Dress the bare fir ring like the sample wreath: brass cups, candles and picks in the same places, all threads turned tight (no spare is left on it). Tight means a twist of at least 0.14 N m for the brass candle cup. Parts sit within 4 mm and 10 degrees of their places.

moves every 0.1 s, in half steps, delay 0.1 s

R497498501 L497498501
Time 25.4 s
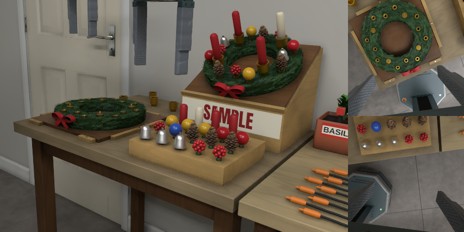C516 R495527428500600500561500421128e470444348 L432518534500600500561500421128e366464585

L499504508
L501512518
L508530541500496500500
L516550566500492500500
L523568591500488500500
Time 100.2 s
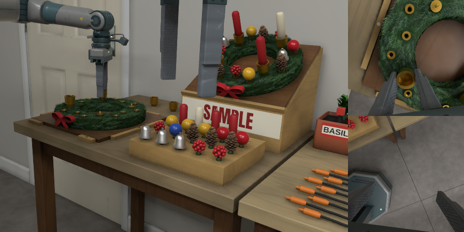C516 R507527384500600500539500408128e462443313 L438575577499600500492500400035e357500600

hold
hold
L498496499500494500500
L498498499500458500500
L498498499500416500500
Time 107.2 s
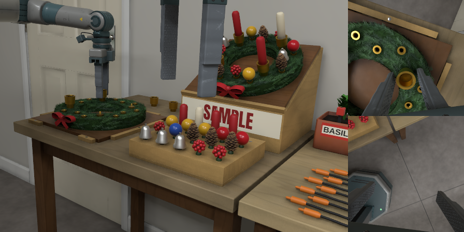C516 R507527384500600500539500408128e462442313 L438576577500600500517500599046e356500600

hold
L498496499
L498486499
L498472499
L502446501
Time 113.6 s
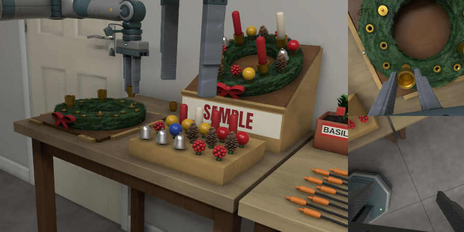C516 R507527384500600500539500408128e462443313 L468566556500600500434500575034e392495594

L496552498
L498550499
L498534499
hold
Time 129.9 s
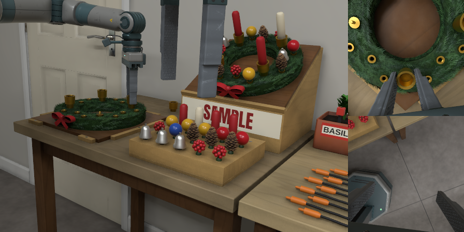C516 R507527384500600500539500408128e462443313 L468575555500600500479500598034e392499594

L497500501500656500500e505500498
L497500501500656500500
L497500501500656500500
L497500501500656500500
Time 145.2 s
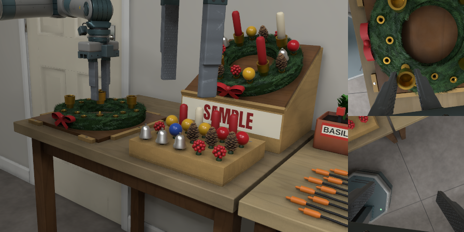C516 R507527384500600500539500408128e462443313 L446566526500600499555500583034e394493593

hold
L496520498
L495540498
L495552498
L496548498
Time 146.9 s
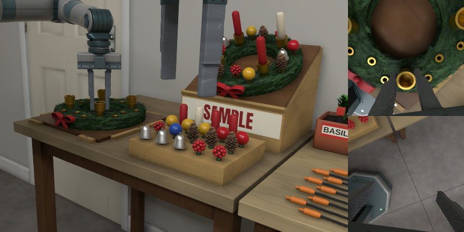C516 R507527384500600500539500408128e462443313 L446575526500600500599500515034e395498593

L500504500500658500500e505496498
L499504497500658500500
L499504497500658500500e504496500
L499504497500658500500
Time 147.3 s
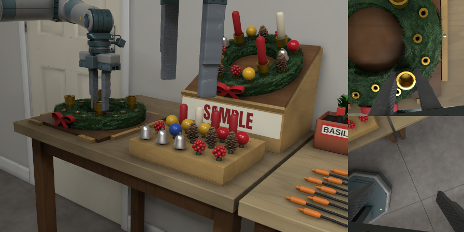C516 R507527384500600500539500408128e462443313 L446575526500600500578500438034e395497593

L499504497500658500500
L499504497500658500500e505496498
L499504497500658500500
L497504497500658500500
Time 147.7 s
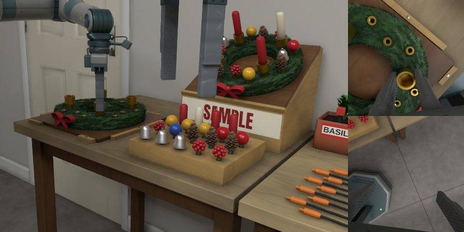C516 R507527384500600500539500408128e462443313 L446575526500600500498500400034e396496592

L497504497500650500500e506496496
L497504497500612500500
L496504498500568500500
hold
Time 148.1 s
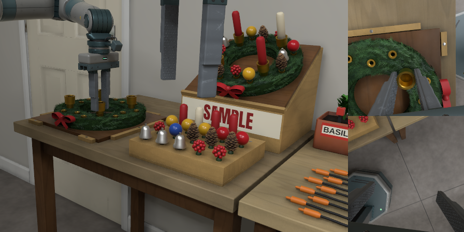C516 R507527384500600500539500408128e462443313 L446575526500600500441500420034e396495592

hold
hold
hold
L498504499500502500512
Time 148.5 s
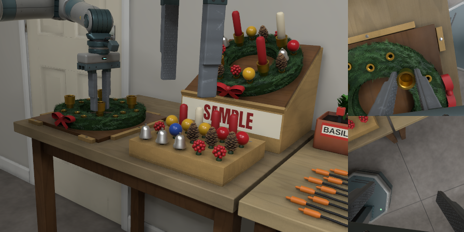C516 R507527384500600500539500408128e462443313 L446575526500600500434500425034e396495592

hold
hold
hold
L498498499500492500500
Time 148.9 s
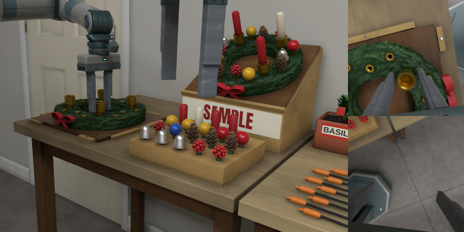C516 R507527384500600500539500408128e462443313 L446575526500600500434500425046e396495592

L498498499500454500500
L498498499500410500500
L498498499500376500500e503504499
L498498499500358500500
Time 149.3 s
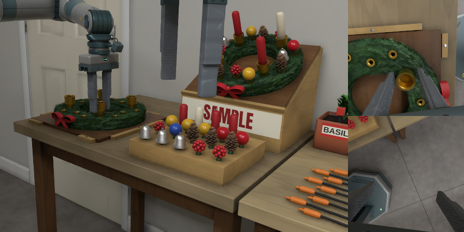C516 R507527384500600500539500408128e462443313 L446575525500600500455500411046e396496592

L497498501500350500500
L497498501500346500500e497504503
L497498501500346500500
L498498499500346500500
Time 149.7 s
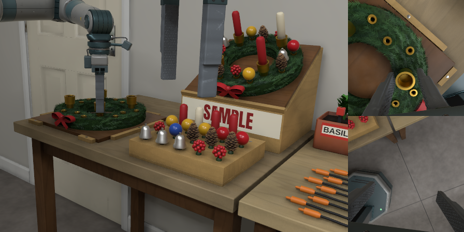C516 R507527384500600500539500408128e462443313 L446575525499600500531500405046e396497592

L498498499500346500500e500502500
L498498499500346500500
L498498499500346500500
L498498499501346498500e500504500
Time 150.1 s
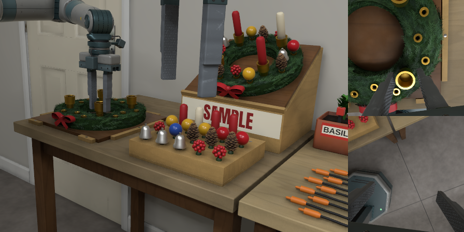C516 R507527384500600500539500408128e462443313 L446575525499600500594501466046e395497593

L497500501501346498500
L497498501501346498500e497500503
Re505502502 L497498501500346500500
L498498499500346500500
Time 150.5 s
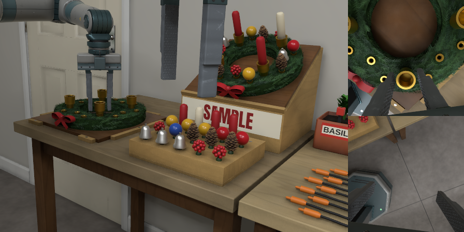C516 R507527384500600500539500408128e462442313 L446575526500600500590500544046e395497593

L498500499500346500500e503504499
L498498499500346500500
L497498501500344500500
L497498501500344500500e500504500
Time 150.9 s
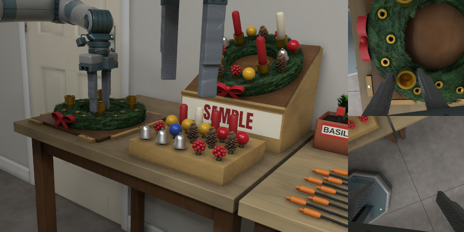C516 R507527384500600500539500408128e462443313 L446575525500600500539500592046e395498593

L497498501500346500500
L497498501501346498500
L497500501501346498500e501502498
L497500501500346500500
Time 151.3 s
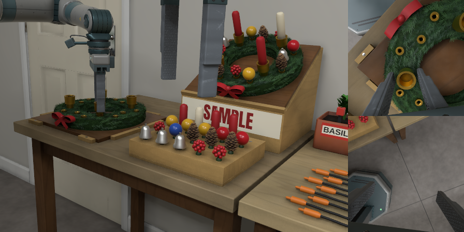C516 R507527384500600500539500408128e462443313 L446575526500600500451500587046e395499593

L498498499500346500500
L498498499500346500500
L498498499500346500500e505504498
L498498499500352500500
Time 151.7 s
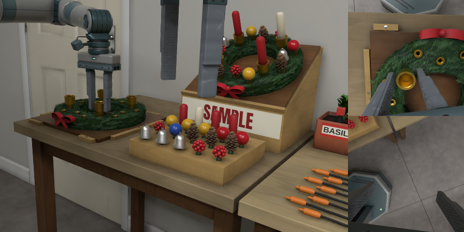C516 R507527384500600500539500408128e462443313 L446575526500600500406500534046e395500593

L497498501500390500500
L497498501500434500500
hold
L498498499500490500460
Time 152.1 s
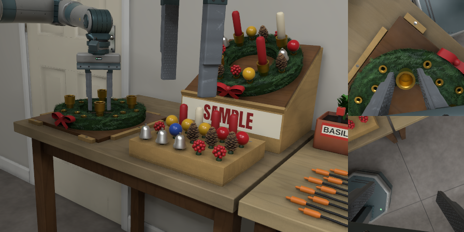C516 R507527384500600500539500408128e462443313 L446575526500600500402500479046e395500593

L498500499500498500460
L498500499500500500490
L498500499500500500490
L498500499500508500490
L498500499500546500500
Re502500505 L498500499500590500500e503494499
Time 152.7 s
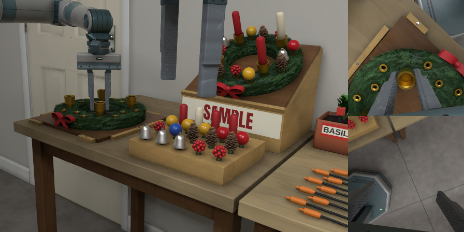C516 R507527384500600500539500408128e462443313 L446575526500600500402500478035e395500593

L498500499500626500500
L498500499500644500500
L498500499500652500500e503496497
L498500499500654500500
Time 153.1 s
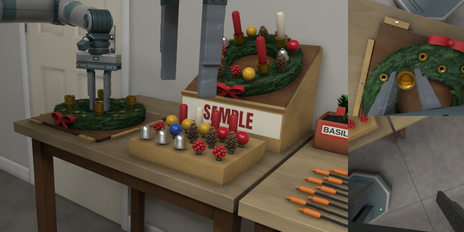C516 R507527384500600500539500408128e462443313 L446575526500600500408500539035e395500593

L498500499500654500500
L498500499500654500500e499496502
L498500499500656500500
L498500499500656500500e503490499
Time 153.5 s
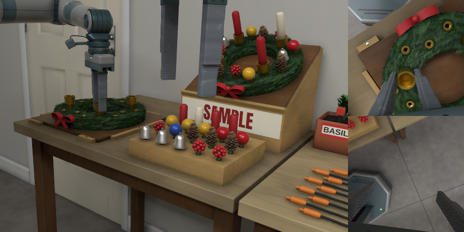C516 R507527384500600500539500408128e462443313 L446575526500600500464500593035e395499593

L498500499500656500500
L498500499500654500500
L498500499500654500500
L498500499500654500500e503494499
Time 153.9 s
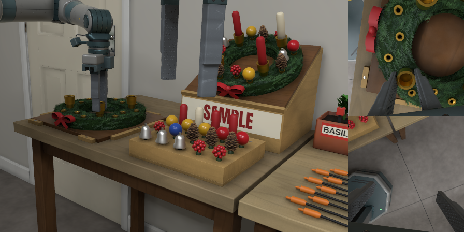C516 R507527384500600500539500408128e462443313 L446575526500600500535500594035e395498593

L498500499500656500500
L498500499500656500500
L498500499500656500500
L498500499500656500500e503496499
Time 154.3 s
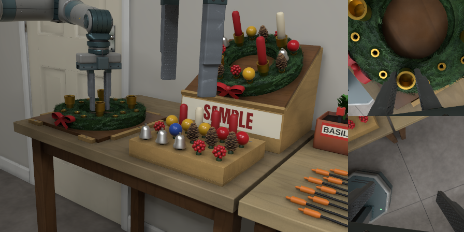C516 R507527384500600500539500408128e462443313 L446575526500600500592500539035e395497593

L498500499500654500500
L498500499500654500500
L498500499500654500500e503496499
L498500499500656500500
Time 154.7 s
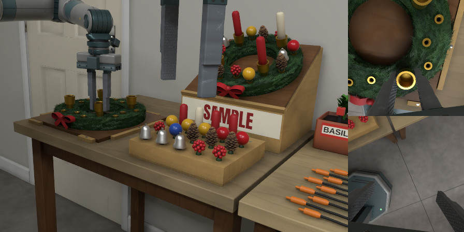C516 R507527384500600500539500408128e462443313 L446575526500600500592500460035e395497593

L498500499500656500500
L498500499500656500500e503498499
L498500499500656500500
L498500499500656500500e503492499
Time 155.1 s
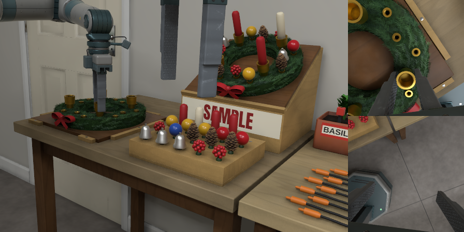C516 R507527384500600500539500408128e462443313 L446575526500600500524500403035e395496593

L498500499500654500500
L498500499500648500500
L498500499500610500500
L498500499500566500500
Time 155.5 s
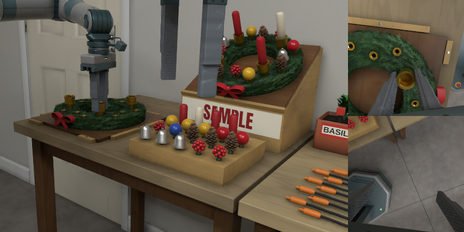C516 R507527384500600500539500408128e462443313 L446575526500600500455500410035e395496593

hold
hold
hold
hold
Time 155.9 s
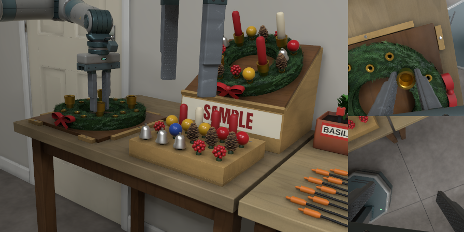C516 R507527384500600500539500408128e462443313 L446575526500600500432500427035e395496593

L498500499500500500511
hold
hold
hold
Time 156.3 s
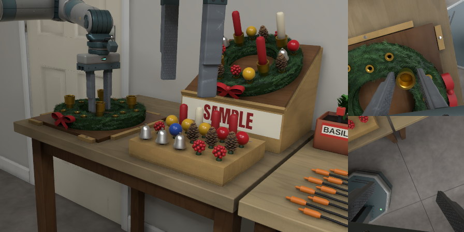C516 R507527384500600500539500408128e462443313 L446575526500600500432500427046e395496593

L497498501500492500500
L497498501500454500500e503496497
L497498501500410500500
L498498499500374500500
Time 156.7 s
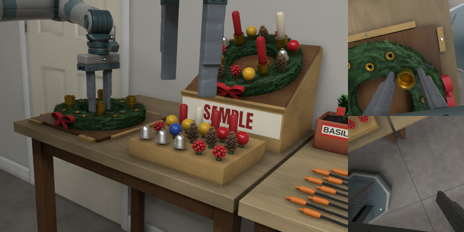C516 R507527384500600500539500408128e462443313 L446575526500600500446500416046e395496593

L498500499500356500500e499502502
L498500499500350500500
L498500499500346500500
L498498499500346500500e500506500
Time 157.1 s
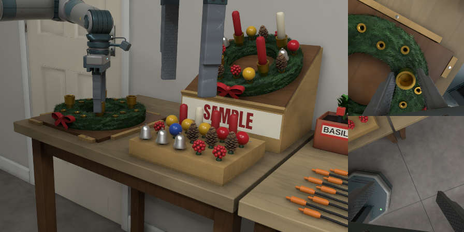C516 R507527384500600500539500408128e462443313 L446575526500600500509500400046e395496593

L498498499500344500500
L497498501500344500500e501504498
L498498499500344500500
L498498499500346500500
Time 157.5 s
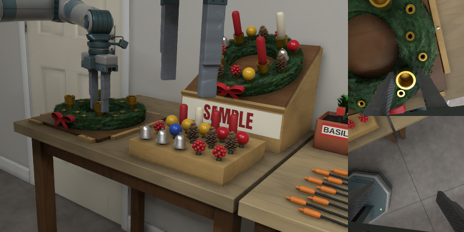C516 R507527384500600500539500408128e462443313 L446575526500600500579500438046e395497593

L498498499500346500500e500504500
L500500500500346500500
L499500502500344500500
L499500502501344498500e500500500
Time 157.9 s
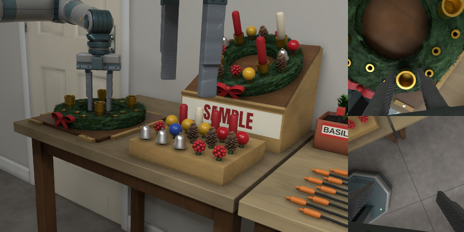C516 R507527384500600500539500408128e462443313 L446575526500600500597501525046e395498593

L497498501501344498500
L498498499501344498500
L496498498500346500500
Re502500505 L498498499500346500500e503504499
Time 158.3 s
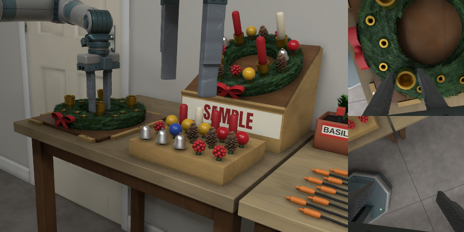C516 R507527384500600500539500408128e462443313 L446575526500600500548500588046e395498593

L498498499500346500500
L497498501500344500500
L498498499500344500500e499506502
L497500501500344500500
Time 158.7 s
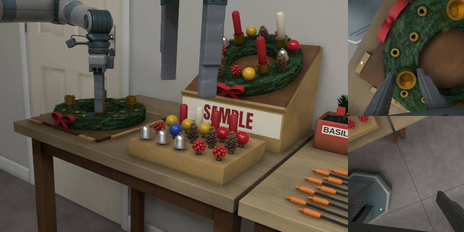C516 R507527384500600500539500408128e462443313 L446575526500600500479500598046e395499593

L497500501500344500500e503502497
L497498501500344500500
L498498499500344500500
L498498499500346500500e501504498
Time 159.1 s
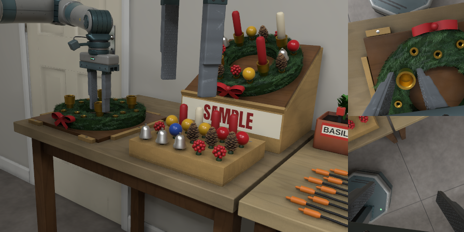C516 R507527384500600500539500408128e462443313 L446575526500600500410500543046e395500593

L498500499500352500500
L500498500500390500500
hold
hold
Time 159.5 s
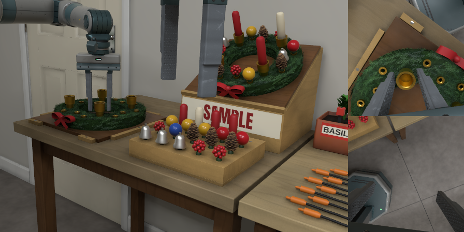C516 R507527384500600500539500408128e462443313 L446575526500600500402500480046e395501593

L498500499500490500460
L497500501500496500460
L498500499500500500465
hold
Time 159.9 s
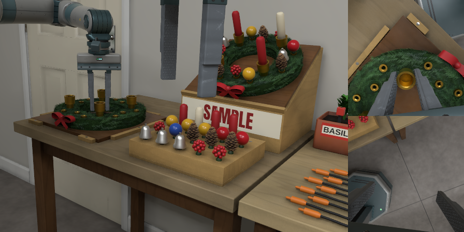C516 R507527384500600500539500408128e462443313 L446575526500600500403500475035e395501593

L498500499500508500500
L498500499500546500500
L498500499500590500500e504496500
L498500499500626500500
L498500499500644500500
